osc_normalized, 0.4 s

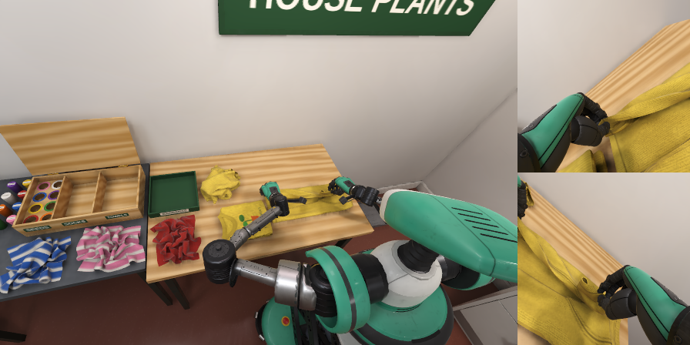R 480 -120 77, 24 2 -97, 97 8 25, 0, tips 17 47 121, 23 59 126, 4 55 124, -12 52 122, -27 54 109. L 540 172 43, 29 -1 -96, -95 6 -29, 0, tips 18 -48 120, 20 -61 127, 3 -53 124, -12 -50 122, -28 -52 109. Base. Camera -41 483 971, 60 -24 -76, -26 -96 10

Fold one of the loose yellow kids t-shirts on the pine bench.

[-0.091, 0.001, -0.130, 0.003, -0.024, 0.013, 1.00, 0.000, 0.000, 0.000, 0.000, 0.000, 0.000, 0.000, 0.000, 0.000, 0.000, 0.000, 0.000, 0.000, 0.000, 0.000, -0.033, 0.000, -0.048, -0.007, -0.043, -0.021, 1.00, 0.000, 0.000, 0.000, 0.000, 0.000, 0.000, 0.000, 0.000, 0.000, 0.000, 0.000, 0.000, 0.000, 0.000, 0.000, 0.000, 0.000, 0.000]
